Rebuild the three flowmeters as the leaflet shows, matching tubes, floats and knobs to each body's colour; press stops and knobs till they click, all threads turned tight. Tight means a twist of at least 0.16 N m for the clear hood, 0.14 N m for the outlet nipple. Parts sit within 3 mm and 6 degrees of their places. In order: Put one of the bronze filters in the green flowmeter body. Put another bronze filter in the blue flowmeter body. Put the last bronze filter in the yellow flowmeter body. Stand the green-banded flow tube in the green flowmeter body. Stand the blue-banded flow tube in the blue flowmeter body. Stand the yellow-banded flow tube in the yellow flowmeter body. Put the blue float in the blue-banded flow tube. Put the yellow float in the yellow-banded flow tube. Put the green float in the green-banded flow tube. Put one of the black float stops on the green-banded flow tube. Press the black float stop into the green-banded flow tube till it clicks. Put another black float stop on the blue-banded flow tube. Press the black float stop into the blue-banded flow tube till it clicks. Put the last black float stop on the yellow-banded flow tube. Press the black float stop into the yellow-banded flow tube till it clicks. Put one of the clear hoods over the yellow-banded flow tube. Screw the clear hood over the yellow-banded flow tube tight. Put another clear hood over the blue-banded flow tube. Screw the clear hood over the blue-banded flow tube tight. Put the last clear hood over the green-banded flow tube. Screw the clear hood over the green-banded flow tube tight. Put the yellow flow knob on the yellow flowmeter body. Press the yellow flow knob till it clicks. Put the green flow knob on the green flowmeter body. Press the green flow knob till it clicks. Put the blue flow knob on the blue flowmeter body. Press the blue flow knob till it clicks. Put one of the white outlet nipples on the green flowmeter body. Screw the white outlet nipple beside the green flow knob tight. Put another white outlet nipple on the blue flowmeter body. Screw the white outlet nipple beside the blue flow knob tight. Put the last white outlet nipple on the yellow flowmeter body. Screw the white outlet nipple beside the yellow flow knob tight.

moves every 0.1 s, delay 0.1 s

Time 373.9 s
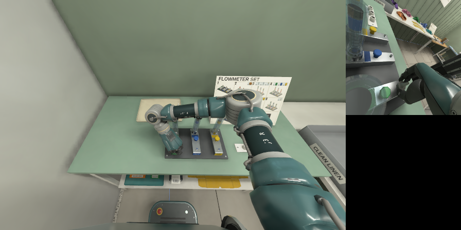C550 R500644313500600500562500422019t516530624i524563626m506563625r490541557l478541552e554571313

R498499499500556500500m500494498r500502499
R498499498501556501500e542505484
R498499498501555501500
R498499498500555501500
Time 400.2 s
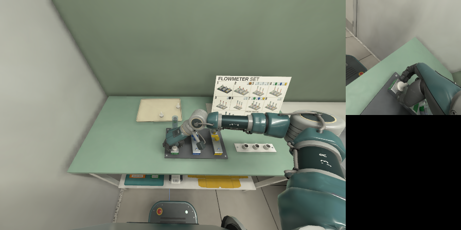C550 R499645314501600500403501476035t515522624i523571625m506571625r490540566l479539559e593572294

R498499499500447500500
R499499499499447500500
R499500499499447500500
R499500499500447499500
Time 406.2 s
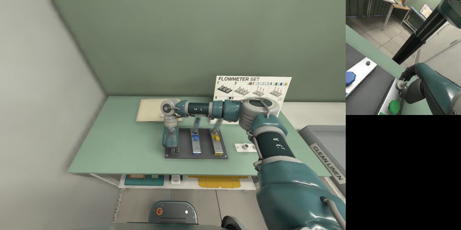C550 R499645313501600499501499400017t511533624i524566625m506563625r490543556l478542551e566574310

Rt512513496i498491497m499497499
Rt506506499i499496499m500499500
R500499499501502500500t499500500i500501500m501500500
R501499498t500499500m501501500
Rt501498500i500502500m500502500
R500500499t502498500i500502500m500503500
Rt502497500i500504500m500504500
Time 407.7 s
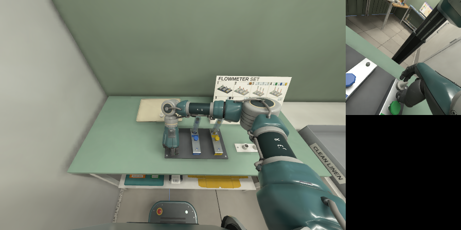C550 R499645313501600500499500400034t515522624i524571625m507571625r490540564l478540557e566574309

R499496499l501500501
R499490499r500501501
R499481499r500501501
R499471499t500499500i500501500m500502500
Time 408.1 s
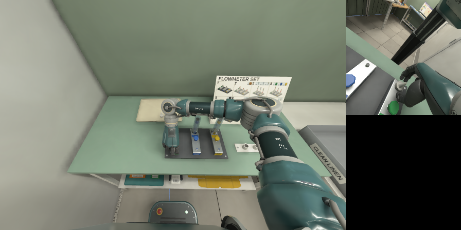C550 R499642313501600500499500400034t515522624i524571625m507571625r490540566l479539559e567573309

R499461500500495500500i500502500
R498453501500487499500
R496448505500479499500t500499501
R494447510499473499500e477461510
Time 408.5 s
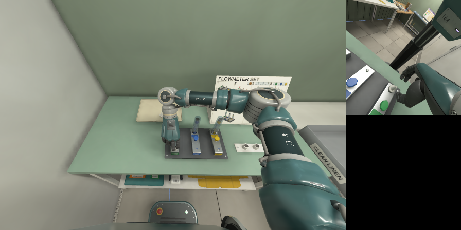C550 R499625314501600500511500401037t515521624i524573625m507573625r490540566l479539559e566566311

R491451519499469500500e465450510
R487458529500467499500e456445507
R484472539500465499500e449452503
R482485546500463499500e445465500
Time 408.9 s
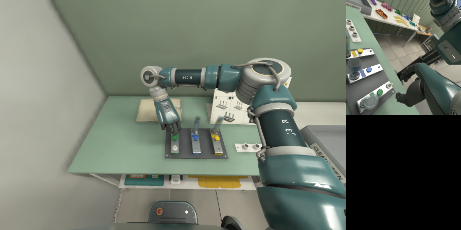C550 R495606324501600500552500415037t515520625i524573625m507573625r490540566l479539559e554547314

R481497550500461500500e447485500
R480505550501460500500e455506501
R481511550501460500500e462520502
R481513550501460500500e469527501
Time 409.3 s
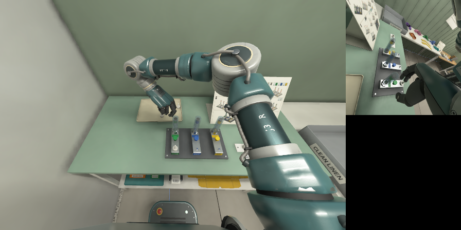C550 R488606344500600500589499455037t515520625i524573625m507573625r490540566l479539559e534539314

R483515550501460500500e473529501
R483517549501461500500e478529499
R486524546501462500500e485531499
R489533541502463501500
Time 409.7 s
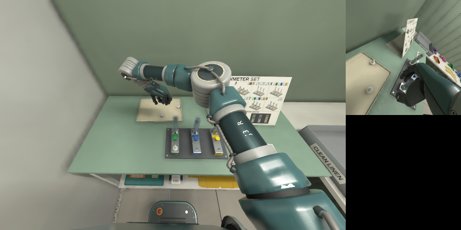C550 R481611365501600499600499509037t515520625i524573625m507573625r490540566l479539559e522549314

R493542531502465501500
R496547520502469501500
R498547510501474500500e517548499
R499543505501479501500e518552498
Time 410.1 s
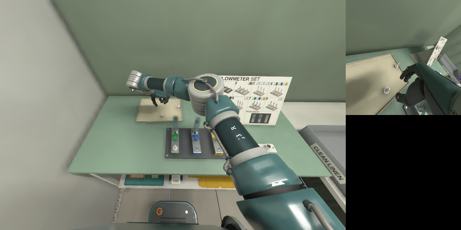C550 R479627376501600500585499553037t515520625i524573625m507573625r490540566l479539559e522558314

R501537502501486501500e513540496
R500528500501490501500e507522497
R500520498501494500500
R500513499
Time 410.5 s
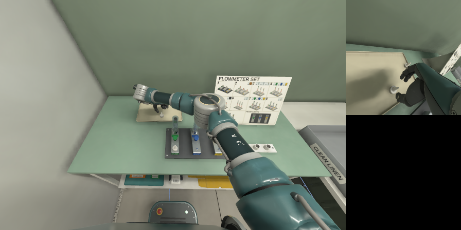C550 R478641377501600499573500569037t515520625i524573625m507573625r490540566l479539559e527574313

R499507499
R499503499
hold
hold
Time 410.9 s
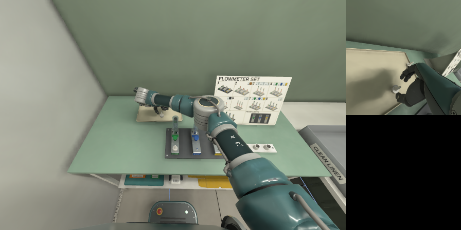C550 R478644377501600500572499569037t515520625i524573625m507573625r490540566l479539559e527576313

hold
hold
hold
R501499498
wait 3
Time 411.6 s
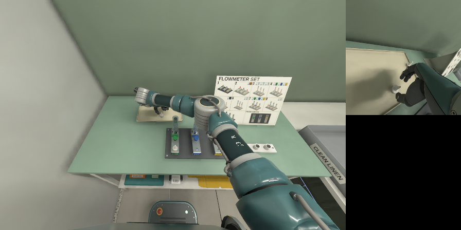C550 R479644377501600500572499569037t515520625i524573625m507573625r490540566l479539559e527576313

R500503499
R500508499
R499514498
R499517498
R499518498
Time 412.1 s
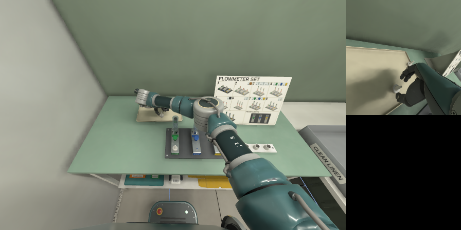C550 R479647377501600500572499569037t515520625i524573625m507573625r490540566l479539559e527578313

R500515499t500504500i500497500m500498500
R500510499t500507500i500495500m500495500
R500506499i500495500
Rt500506500i500495500m500495500
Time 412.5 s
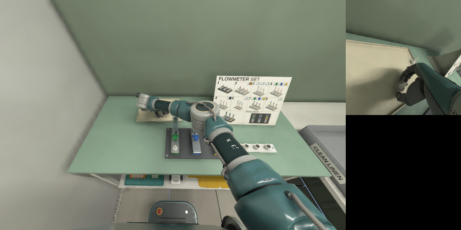C550 R479653377501600500572499569032t515524625i524570625m506571625r490540566l479539559e525581311

Rt500505500i500495500m500495500
Rt500505500i500495500m500495500
Rt500501499i500499500m500499500
Rt501507498i499498499m500498499r500500499
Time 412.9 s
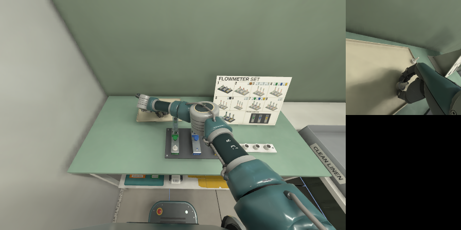C550 R479654377501600500572499569022t515528625i524565626m507566626r490540566l479539559e524581311

Rt501514496i499495498m499495498r500500497l500500498
Rt502517495i499493498m499493497
Ri499492498r500500497l501500497
R500499499m500492497r500500497
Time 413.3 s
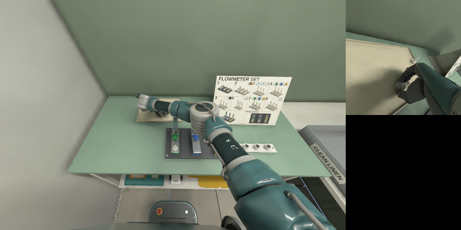C550 R479654377501600500572499569020t515531624i524565625m506566625r490540564l479539558e524581311

R500494499r500500497l501500498
R500486499r500500497l500500498
R500475498500501500500
R501466498500503500500r500501497l500500498
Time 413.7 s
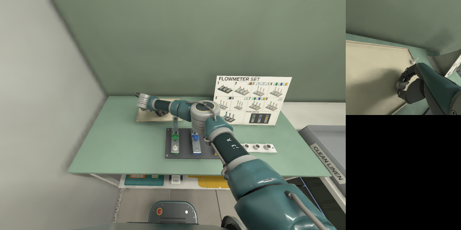C550 R479652377501600500572499569019t515531624i524565625m506565625r490540560l479539555e525580312

R502456497500504500500
R503449495500505500500l500501498
R507445493500506500500r499501498
R512446490500507500500
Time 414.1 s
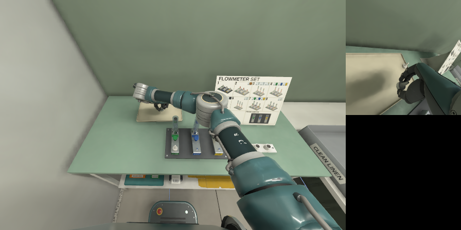C550 R480635376501600501576499565019t515531624i524565625m506565625r491541558l479540553e529571314

R519452484499508500500
R526459477499508500500i498492498r500502499l500501499e531475502
R533470470499508500500
R537480463500509500500
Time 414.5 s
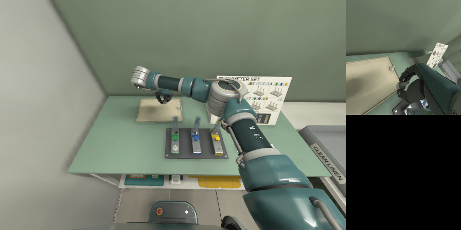C550 R487615371500600501582500557019t515531624i524565625m506565625r490542556l478541552e539560316

R538488458499509499500
R536490456499509499500
R533491454499509499500
R531492452499509500500e520417485
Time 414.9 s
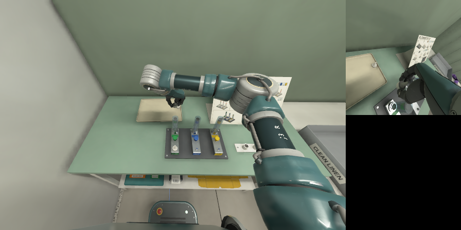C550 R501608355500600501588499547019t515531624i523565625m506565625r490543556l478541551e556557314

R531493451499509500500e511398478
R533493449499511500500e510419475
R533501448498511500500e517465481
R530510453498509500500e522491488
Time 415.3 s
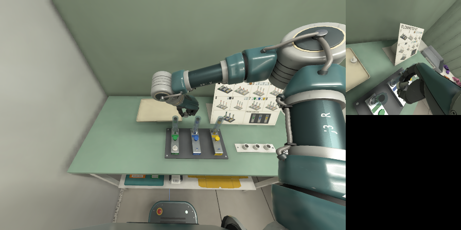C550 R514605336500600502593499536019t515531624i523565625m506565625r490543556l478541551e564527307

R527523459498508500500e519508495
R521533464499508500500t501514496
R514542472499507499500
R509545481499506499500
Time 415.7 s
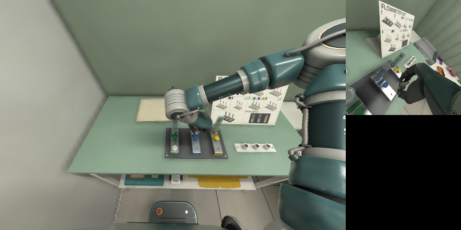C550 R525613319500600501597500524019t515531624i523565625m506565625r490543556l478541551e571528304

R505544488499505500500
R503538493500504500500e500532508
R501530496500503500500
R500524498500502500500
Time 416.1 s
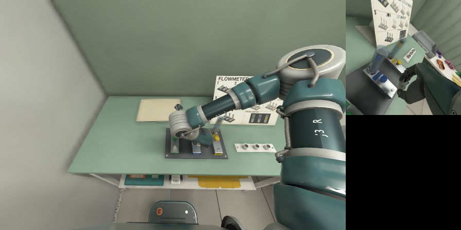C550 R528631313500600500598500517019t514531624i523565625m506565625r490543556l478541551e570540308

R499516499
R499510499
R499504499
R499501499
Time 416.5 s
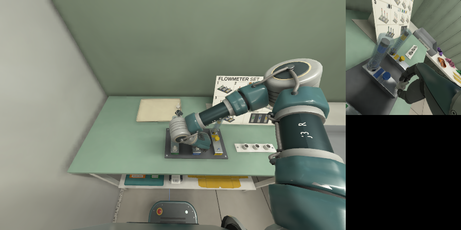C550 R528639313500600500599500516019t514531624i523565625m506565625r490543556l478541551e569546310

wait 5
R499501499
R498503499501500499500
R497504498
R497504498501500499500
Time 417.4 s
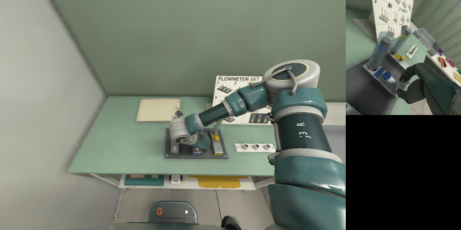C550 R528640313501600500599499516019t514531624i523565625m506565625r490543556l478541551e569547310

R498503498501500499500
R499504499
R499504499
R499505499
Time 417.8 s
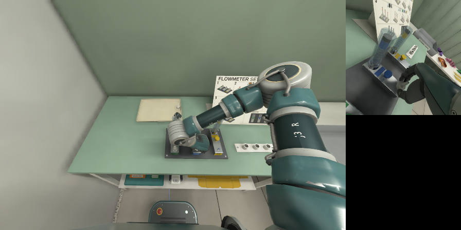C550 R528641313502600501599498516019t514531624i523565625m506565625r490543556l478541551e567548311

R499505499
R499505499
R499503499
hold
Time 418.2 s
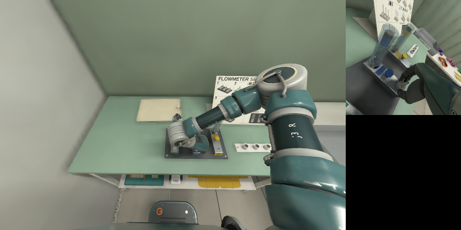C550 R528643313502600501599498516019t514531624i523565625m506565625r490543556l478541551e567550311

hold
R499500500499505501500
R500500500499513502500
R500500500499529502500
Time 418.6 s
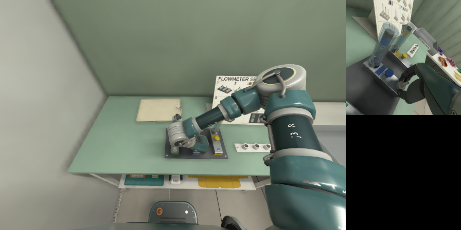C550 R528644313502600501599498513019t514531624i523565625m506565625r490543556l478541551e567550311

R499500500500544501500
R499500500500552500500
R499500499500553500500e514512495
R498500499500553500500
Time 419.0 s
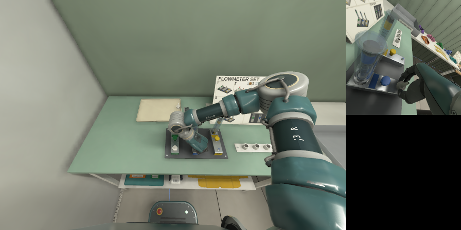C550 R528644313500600500592500460019t513531624i523564625m506565625r490543556l478541551e571555310

R498500499500553501500
R498500499500553501500
R498500498500553501500e528505484
R497500498500553500500
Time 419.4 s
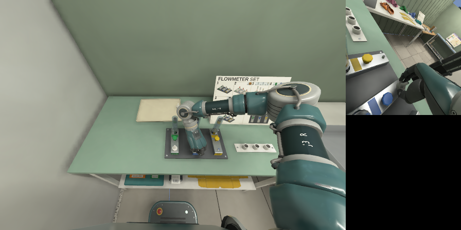C550 R528644313500600500539500408019t514531624i523565625m506565625r490543556l478541551e579559305

R497500499501553500500
R497500498501553500500
R497499498500551501500
R497499499500539501500
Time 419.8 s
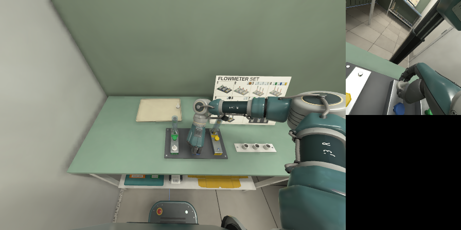C550 R528644313501600500464500407019t515530624i524565625m506564625r490543556l478541551e591560297

R497499499501526501500
R496500499501519500500
R497500499501517500500
R497499499500517500500
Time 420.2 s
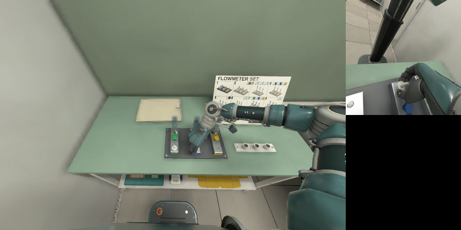C550 R528644313500600500427500432019t515529625i524564625m506563624r490543556l478541551e600561289

R497499499501519500500t499512497i499494498m500497499
R497500499501531500500t500504499i500498499m500499499e517494479
R497500499501540500500t500499500i500501500m500501500
R497499498501530501500i500502500m500502500
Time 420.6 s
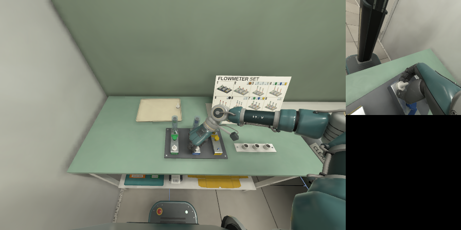C550 R528644313501600499409500459020t515528625i524564625m506563624r490543556l478541551e605559282

Rt501499500i500503501m500503501
R498500498500502500500i500503500m500503500
Rt502496499i500506500m500506500r500499501l500499501
Rm500505500r500499502l501498503
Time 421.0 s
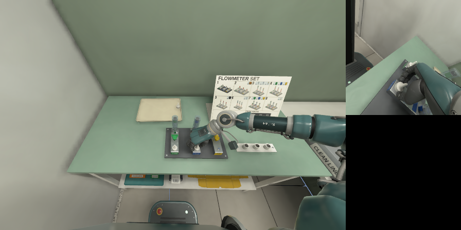C550 R527643313500600500401500485027t514524625i524567626m506565625r490543556l478541551e609558278

Ri500503500m500504501r500498506l501498505
R500500498501490500500t500499500r500499504
R500500499501469500500t500501500
R499500500500452500500r500498503l500500502
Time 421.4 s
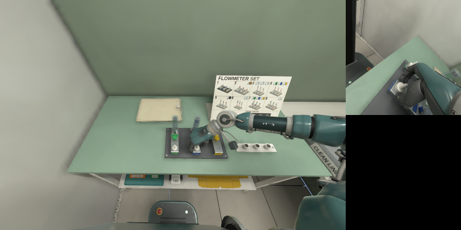C550 R527643313500600500402500480035t516521624i524571625m506571625r490541561l479539556e608558278

R498500500500445500500r500498503
R498500499500444499500t499501500r500499503l500500502
R499499498500444499500r500500502l500500502e463497536
R499499499500444499500
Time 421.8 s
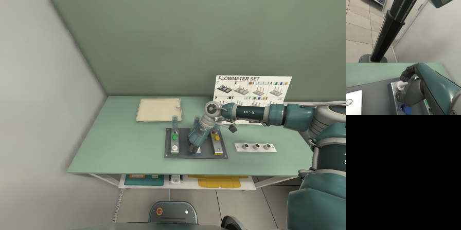C550 R527643313500600500439500421034t516522624i524571625m506571625r490539564l478539558e598560291

R499499500500444499500r500501501
R499500499500444499500r500501501
R500500499500445499500
R500500499500445499500e471491517
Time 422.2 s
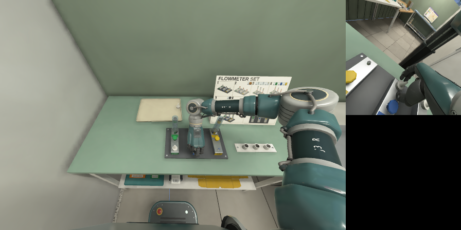C550 R527644313499600500513500401033t515523624i524571625m506571625r490540565l478539559e583559303

R500499499500444499500
R499499499500444499500
R499499499500445499500
R500500499501445499500e485485506
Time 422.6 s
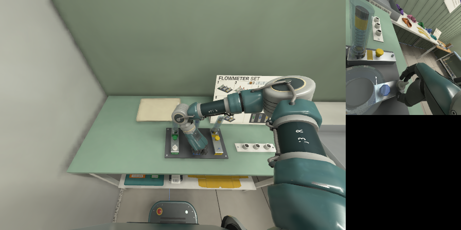C550 R528643313499600500580500440033t515523624i524571625m506571625r490540566l478539559e573555309

R500500499501445500500
R499500499500445500500t500504500i500495500m500495500
R499500499500445500500
R499499499500452500500t500504500i500495500m500495500e511494494
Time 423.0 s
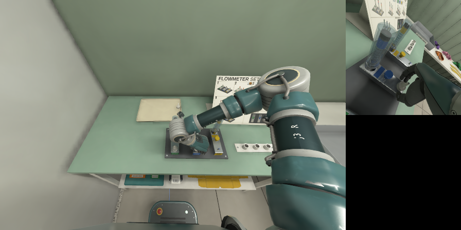C550 R528644313500600500599500514031t515523624i524570625m506570625r490540566l478539559e569550310

R499499498500466499500t500504500i500495500m500495500e515501494
R499500499500480500500t500504500i500495500m500499500
Rt500499500i500495500m500501500
R498500500501498500500t500504499i499498499m500497499
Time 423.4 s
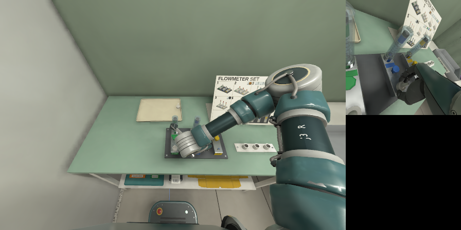C550 R528644313500600499578500562022t515527624i524564626m506565626r490540566l478539559e573548308

Rt501510498i499497499m500493498r500500497l501500498
Rt501511497i499497498
R499500499500511500500t501511497i499495499r500500497l501501497
R499500499500532500500t501511497m500493498r500500497
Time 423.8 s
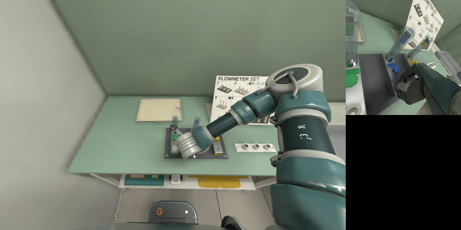C550 R528644313500600500577500564020t515529624i523563625m506565626r490540564l479539558e573548308

R499500499500549500500r500500497l501500498
R499500499500556500500r500500497l500500498
R499499499500557500500t501512497i499494498m500491497r500500497l500500498e500516500
R498499498500557500500t501514496l500500498
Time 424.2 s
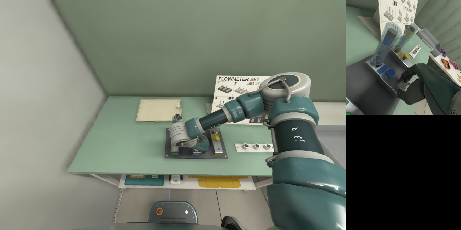C550 R528644313500600500599500510019t515529624i523563626m506565626r490540560l479540555e571555309

R498500498500557500500i499493498m499490496r500501497l500501498
R498500498500557501500l500501498
R497499498500557501500
R497499498500557501500i499492497r499501499l500501499e523507487
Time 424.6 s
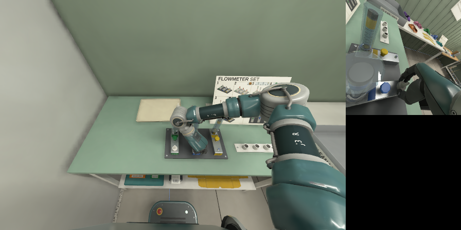C550 R528644313500600500575500434019t516530624i524563626m506565626r491541557l479541552e575561307

R497499499500557501500
R497499499500557501500
R497499499501558501500t498514496r500502499
R497499499501557500500
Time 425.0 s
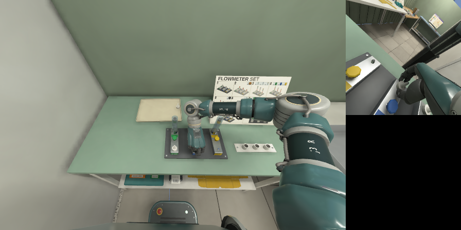C550 R528644313500600499504499400019t517530624i524563625m506564625r490542556l478542551e585564301

R496499499501557500500
R496499500501557501500e537497463
R496499500501558501500t498508498i499496499m500496499
R497499500501558501500t500501500i500500501m500501500
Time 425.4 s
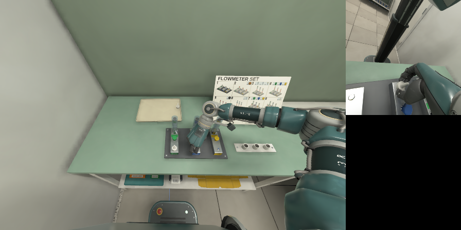C550 R528644313501600499430500429019t517529624i524563625m506563625r490543556l478542551e600565288

R496498500501547501500t500500499i500501500
R497498500501525501500t500500499i500502500m500503500
Rt500500499i500503499m500503500
Rt501500500i500504500m500504500
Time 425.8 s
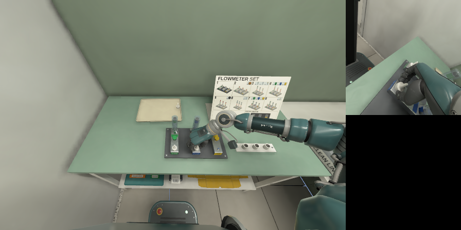C550 R527644314500600499401500484024t517524624i524563625m506564625r490543556l478542551e609563276

R499499498501500500500t499498500i500506500m500506500r500499502l500499501
Rt498498500r500498506l500499503
Rr500499504l500499503
R499500499500490500500i500502500r500497504l501498505
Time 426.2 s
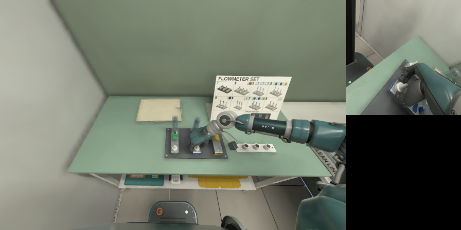C550 R527644313500600500401500484033t516522624i524570625m506570625r490542558l478541552e610563275

R500501499500469500500t499501500r500498504l501499504
R499501500501452500500l500500503
R498500500500446500500l500500502e470503538
R498499499500445499500r500500502l500500502
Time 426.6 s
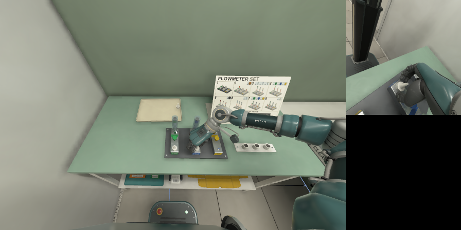C550 R527644313500600500414500450034t515522624i524571625m506571625r490539564l479540557e605565282

R499499499500444499500
R500500499500444499500r500501501
R500500499500444499500r500501501
R500499499500444499500e465494526
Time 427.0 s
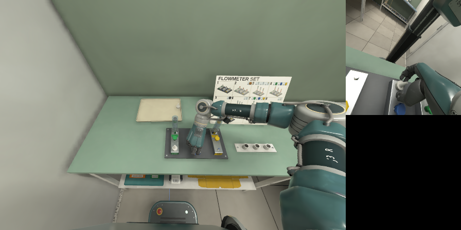C550 R527644313499600500474500403034t515523624i524572625m506571625r490540565l478539559e591565296

R499499499500444499500
R499500499500444499500
R499500499500444499500
R500500499500444499500e480490511
